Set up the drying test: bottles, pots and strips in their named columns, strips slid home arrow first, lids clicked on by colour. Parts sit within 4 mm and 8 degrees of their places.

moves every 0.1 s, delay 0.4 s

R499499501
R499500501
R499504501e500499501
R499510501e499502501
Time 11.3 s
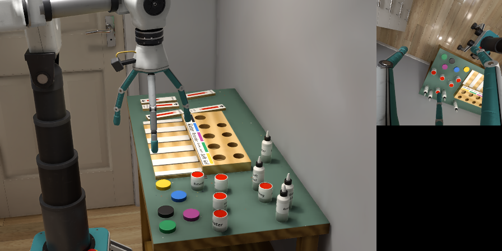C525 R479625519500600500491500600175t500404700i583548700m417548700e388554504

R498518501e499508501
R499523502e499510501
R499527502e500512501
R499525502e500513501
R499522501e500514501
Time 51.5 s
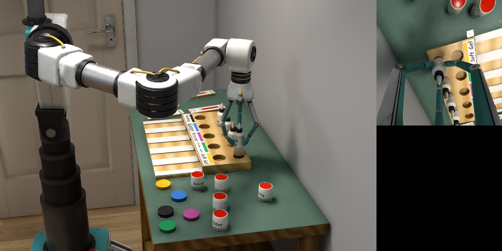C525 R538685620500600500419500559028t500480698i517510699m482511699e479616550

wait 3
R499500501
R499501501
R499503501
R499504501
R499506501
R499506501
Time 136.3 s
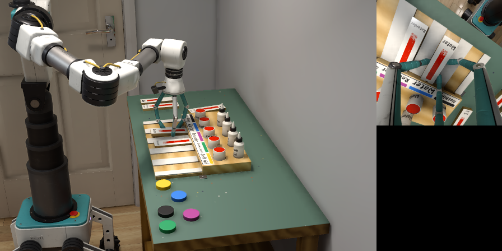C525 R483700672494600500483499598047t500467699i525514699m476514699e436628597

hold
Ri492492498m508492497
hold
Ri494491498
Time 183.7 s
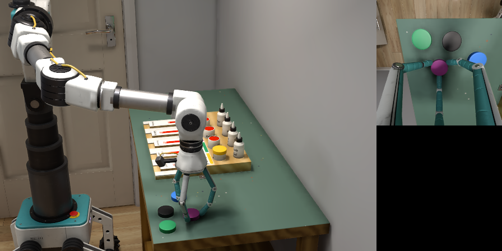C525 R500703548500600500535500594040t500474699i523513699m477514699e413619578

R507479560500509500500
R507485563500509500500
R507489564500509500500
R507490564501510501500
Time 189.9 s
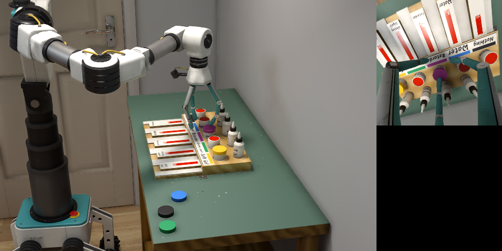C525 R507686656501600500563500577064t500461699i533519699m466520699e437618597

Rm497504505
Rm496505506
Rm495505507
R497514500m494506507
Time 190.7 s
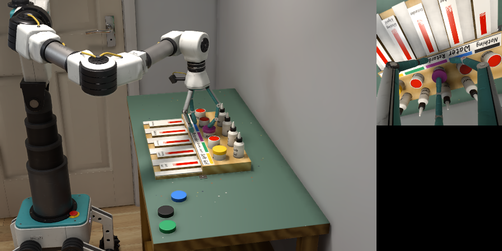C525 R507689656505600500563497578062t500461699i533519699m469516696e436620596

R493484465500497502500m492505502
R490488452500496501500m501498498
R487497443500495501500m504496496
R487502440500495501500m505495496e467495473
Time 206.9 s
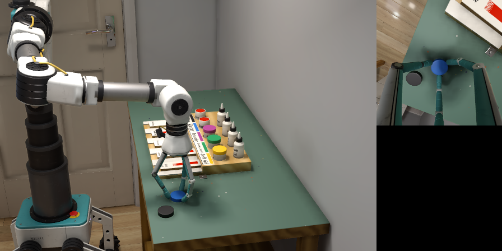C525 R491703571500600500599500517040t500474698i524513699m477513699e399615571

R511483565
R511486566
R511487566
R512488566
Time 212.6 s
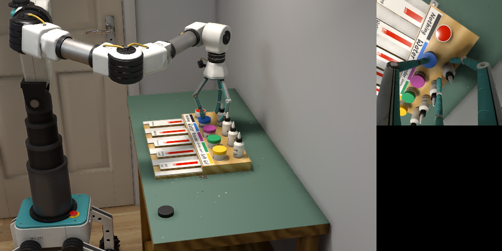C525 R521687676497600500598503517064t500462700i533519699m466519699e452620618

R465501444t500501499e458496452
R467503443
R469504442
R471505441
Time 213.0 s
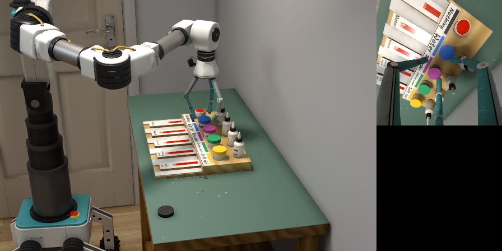C525 R512682662500600500599500517065t500460700i533519699m466519699e444618604

R473504440
R475504440
R477504439
R479504438
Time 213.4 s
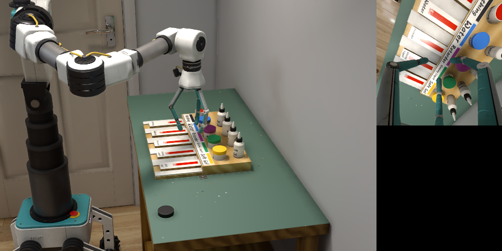C525 R500684641501600500599499517064t500461700i533519699m466519699e428617588

R481504437
R483504437
R485504436
R487504436
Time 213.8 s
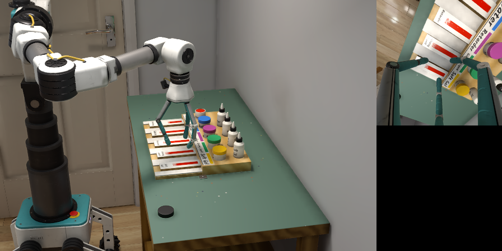C525 R491686619500600500598500517064t500461700i533519699m466519699e412615577

R489504435
R491504435
R493504435
R495504435
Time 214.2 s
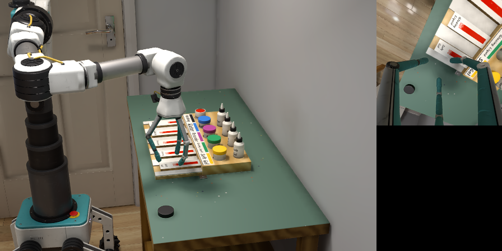C525 R485688595500600500598500517064t500461700i533519699m466519699e398613571

R497506438
R498510448
R499514461
R499511478
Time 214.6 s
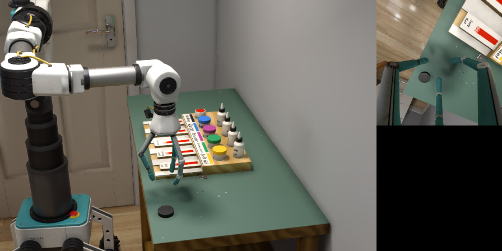C525 R482690571500600500598500517064t500461700i533519699m466519699e390611569

hold
hold
hold
hold
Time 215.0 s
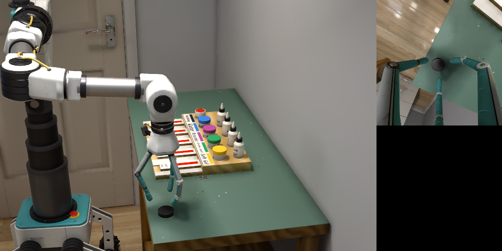C525 R482694553500600501599500517064t500461700i533519699m466519699e390611569

hold
hold
R499498502
hold
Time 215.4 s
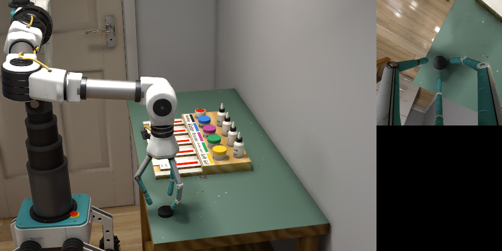C525 R482695552500600500599500517064t500461700i533519699m466519699e391612569

hold
R499508501
R499518501
R499523500
R499519500
R499510501
R498504501
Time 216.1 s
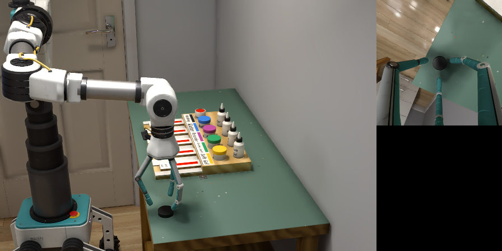C525 R482696552500600500599500517064t500461700i533519699m466519699e391612569

hold
hold
hold
Rt500503500i498499501m502499501
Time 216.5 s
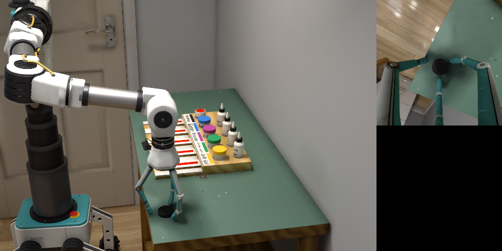C525 R482703552500600500598500517064t500461700i533519699m466519699e392613569

Rt500509500i493496501m507496501
Rt500512500i490494500m510494500
Rt500502499i497498499m503499499
Rt500506499i492495498m509495498
Rt500511498i487492497m513493497
Rt500504501i497498501m503498501
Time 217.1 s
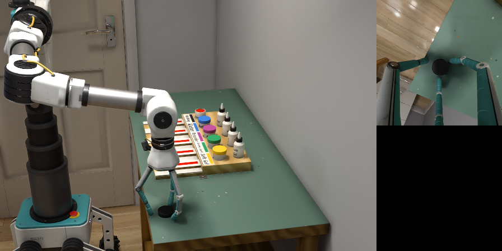C525 R482704552500600500599500517059t500464700i531518700m468518700e392613569

Rt500499500i499500500m501500500
Rt500503499i493496498m507496498
R499498501t500509497i487493496m513493496
R499496502t500510497i487493496m513493496
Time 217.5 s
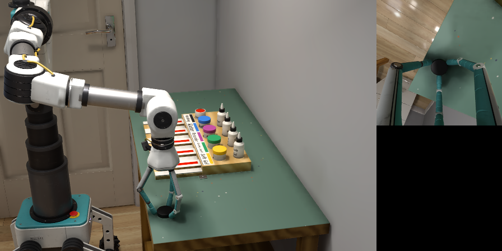C525 R482704552500600500599500517043t500471699i524514699m476514699e392613569

R500487509
R502478518i487493496m513493496
R505474534
R507477548
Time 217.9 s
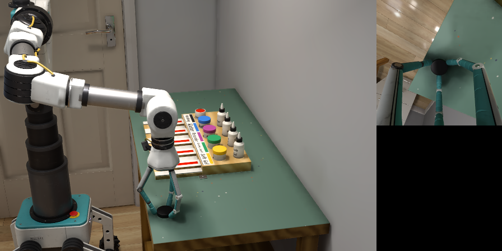C525 R482704552500600500599500517041t500473699i523513699m477513699e392613569

R509482558e510499502
R510486561e515500504
R510488562e517501505
R509490563
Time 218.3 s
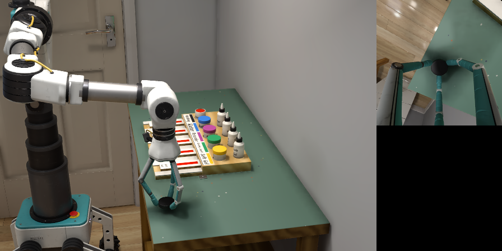C525 R483698557500600500599500517040t500474698i523513699m477513699e391612569

R509491563
R509492564
R510492563
R510492563
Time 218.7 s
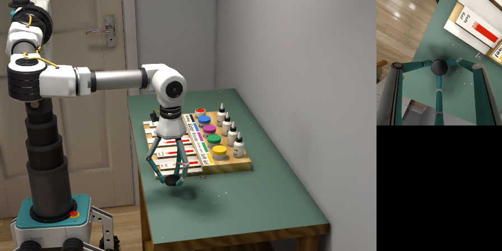C525 R487693578500600499599500517040t500474698i523513699m477513699e395612570

R510491563
R510491563e533503517
R510491563
R510491562
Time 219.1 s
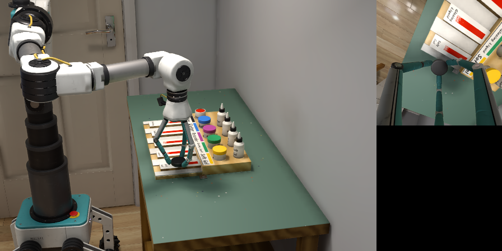C525 R491690598500600499599500517040t500474698i523513699m477513699e403614573

R509491562t500507498m514494496
R509491563
R509491563
R510491563e536501531
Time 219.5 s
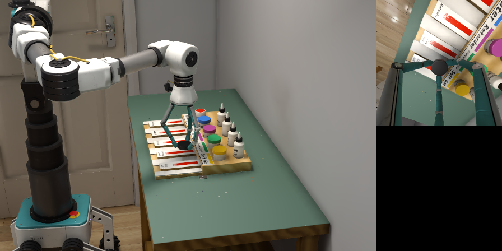C525 R495687623500600500599500517040t500474698i523513699m477513699e415616579

R510491562
R510491563
R509492563
R509492563
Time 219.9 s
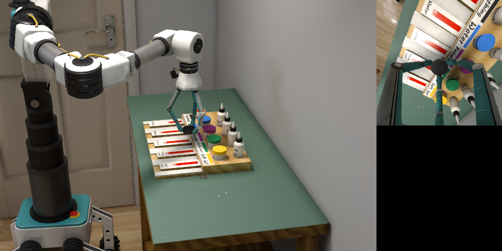C525 R499685643500600500599500517040t500473698i523513699m477513699e429618588

R510496562e530500543
R510501560
R507510549
R504516535
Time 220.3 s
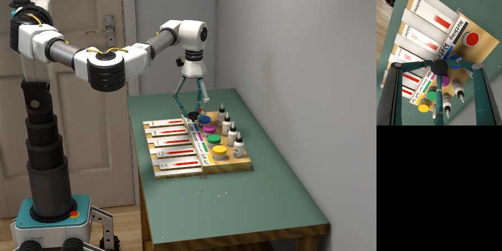C525 R503682666500600500599500517040t500473698i523513699m477513699e442618602

R501514518
hold
R499500502501500499500
hold
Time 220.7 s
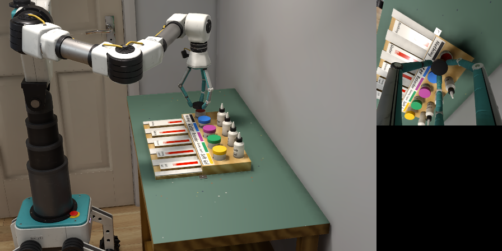C525 R508682690500600500599500517040t500473698i523513699m477513699e452619617

hold
R499499501
R500501501
R501503501t500507499i486494496m513493496
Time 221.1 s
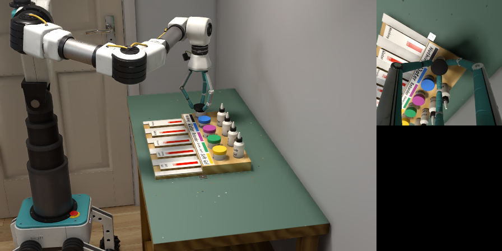C525 R508686694500600500599500517040t500473698i523513699m477513699e454621621

R501504502
R500505502
R499505501
R499506500
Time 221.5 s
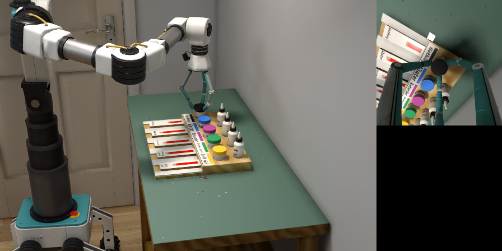C525 R509687694500600500599500517040t500473698i523513699m477513699e454621620

R499506500
R499499501
Ri486493496m512495498
hold
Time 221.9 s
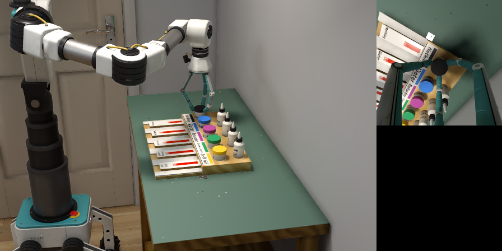C525 R509689694500600500599500517040t500473699i523513699m477513698e454622621

hold
hold
hold
hold
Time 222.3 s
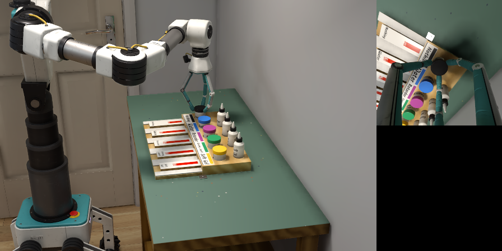C525 R509689694500600500599500517040t500473699i523513699m477513698e454622621

R498498500
R498496499
R499497499
R499500500
R499503501
R499505501m513494496
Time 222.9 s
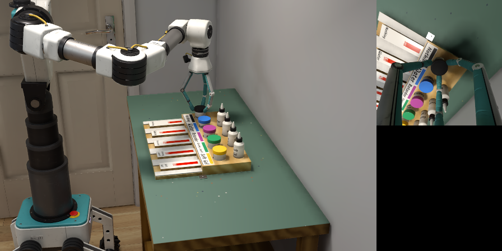C525 R509688694500600500599500517040t500473699i523513699m477513699e454622621

R499505501
R499504501
R499502501
hold
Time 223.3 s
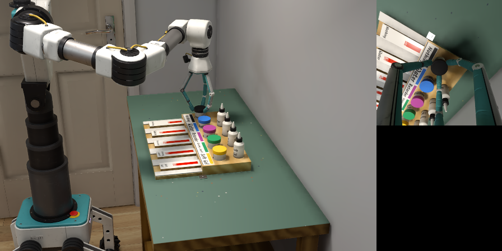C525 R509689694500600500599500517040t500473699i523513699m477513699e453622621

hold
Rt500504499i493496498m507497498
R499499500t500501500i500500501m500500501
Rt500499500i501501500m499500500
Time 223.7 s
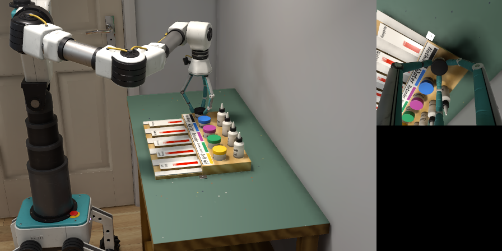C525 R509690694500600500599500517040t500473699i523513699m477513699e453623621

Rt500498500i501501500m499501500
Rt500497500i501501500m498501500
R499498501t500497500i502501500m498501500
R498496501t500491500i508505500m492505500
R498493501i508505500m492505500
R498486502499500500500t500493501
R495480505
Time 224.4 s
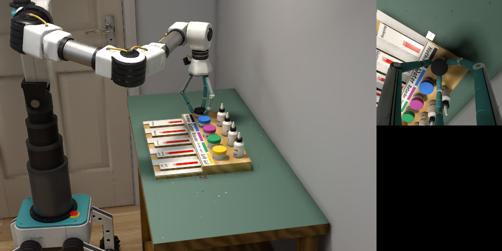C525 R509690694500600500599500517045t500470699i525514699m475514699e453623621

R485484516
R476495525
R480506521i501500500
R490514510
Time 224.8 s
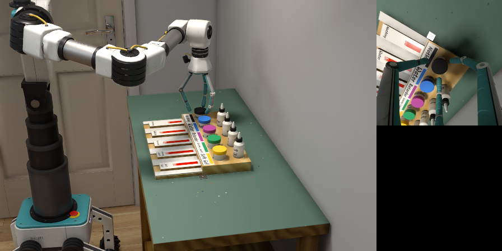C525 R509689694500600500599500517063t500462699i533519699m467519699e453622620

R498519502500500501500
R499520500
R498519500m498502502
Rm497503504
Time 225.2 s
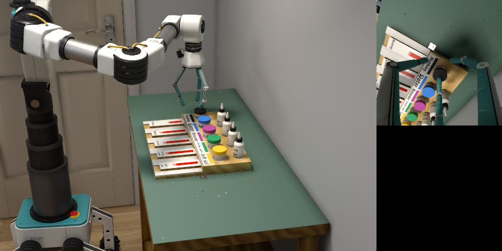C525 R503686700500600500599500517064t500461700i533519699m467519699e455622623

Rm496503506
Rm496504507
Rm495504508
R497514500m494505508
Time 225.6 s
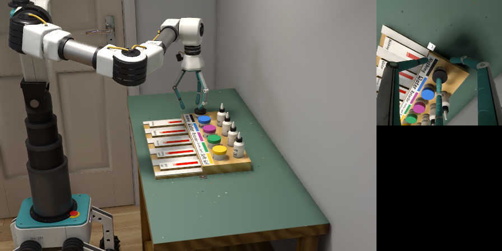C525 R503689700502600498599498517063t500461700i534519699m468517695e455624624

R498506500m494506508e498500495
R498497499m493507507e499495495
R494485498m493507506
R487474496m492507504
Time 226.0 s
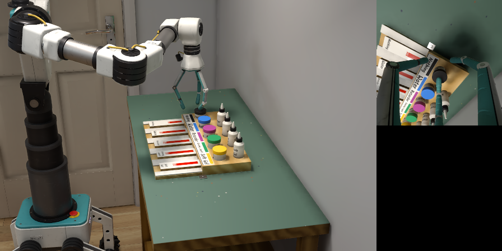C525 R503689700503600497599497517063t500461700i534519699m469517696e455624624

R475463495m495503500
R463457495m503497496
R455459493m505496496
R453461493e490480479
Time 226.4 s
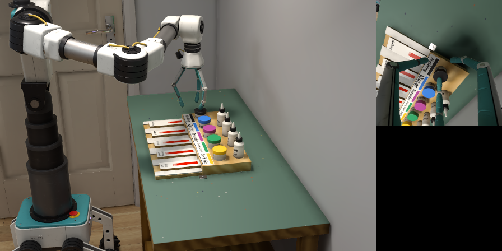C525 R502686700500600498599500517068t500461700i534519699m463523704e455621623

R457467494m501499499e490473480
R465474495e491473483
R478484497e494482490
hold
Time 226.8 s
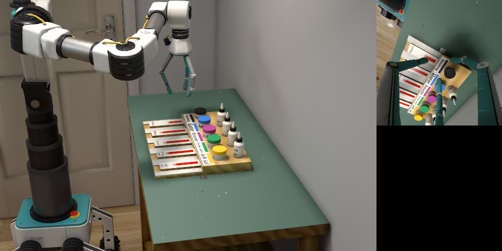C525 R489671698500600500599500517066t500461700i534519699m466521700e453616617

hold
hold
hold
hold
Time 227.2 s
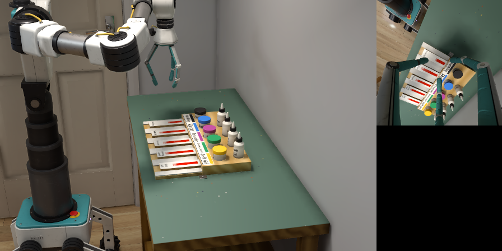C525 R478663696500600500599500517065t500461700i534519699m466520700e450607611

hold
hold
hold
hold
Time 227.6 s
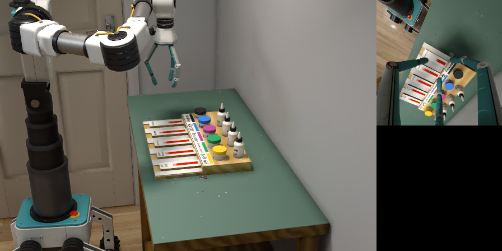C525 R478663696499600500599501517065t500461700i534519699m466520700e449607611

hold
hold
hold
hold
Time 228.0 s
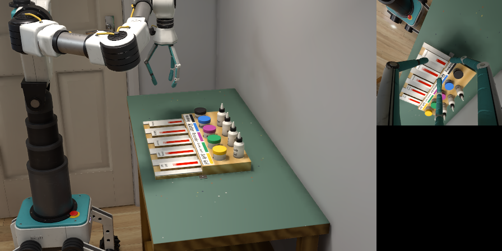C525 R478663696499600500599501517065t500461700i534519699m466520700e449607611

hold
hold
hold
hold
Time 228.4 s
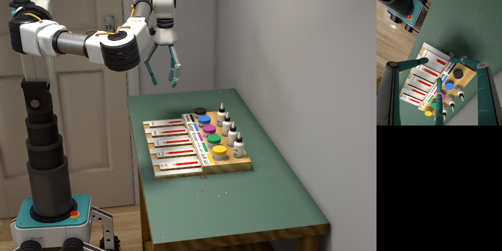C525 R478663696499600500599501517065t500461700i534519699m466520700e449607611

done
